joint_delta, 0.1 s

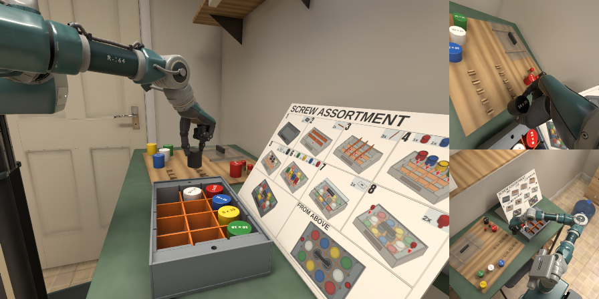R joints 52 88 -57 116 89 -51 -3, 461 -311 1011, -2 0 -100, 86 50 -2, 24, tips 15 19 124, 15 73 126, 6 45 63, -10 42 56, -22 42 51. Torso joints 741. Base. Camera 284 -881 1162, 42 88 -25, 91 -42 3

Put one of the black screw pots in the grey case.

R480564491451630528330485t501512498i502489497m500500500r500500500l500500500 B500500500
